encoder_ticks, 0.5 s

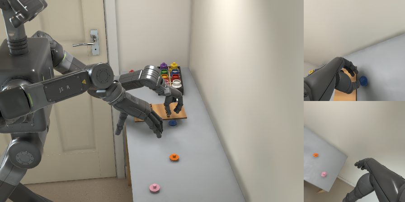R joints 3 119 14 124 98 -58 44, 383 -329 338, 0 0 -100, 100 0 0, 96, tips 15 -12 123, 21 106 124, 4 106 125, -13 107 122, -28 104 102. L joints 40 15 -34 94 3 -99 54, 551 161 74, 0 0 -100, -90 -44 0, 19, tips 15 -30 125, 23 -64 126, 6 -64 126, -10 -40 66, -22 -39 60. Torso joints 346. Base. Camera 360 -1267 1030, 6 84 -53, 100 -7 -1
2086,3399,2213,3462,3167,1384,2551,96,15,-12,123,21,106,124,4,106,125,-13,107,122,-28,104,102,2508,2216,1657,3117,2078,924,2667,19,15,-30,125,23,-64,126,6,-64,126,-10,-40,66,-22,-39,60,346,0,0,2048

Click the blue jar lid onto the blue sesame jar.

2086,3398,2212,3462,3167,1384,2550,96,15,-12,123,21,106,124,4,106,125,-13,107,122,-28,104,102,2485,2215,1651,3099,2066,962,2678,19,15,-30,125,23,-64,126,6,-63,126,-10,-40,66,-21,-40,59,346,0,0,2048
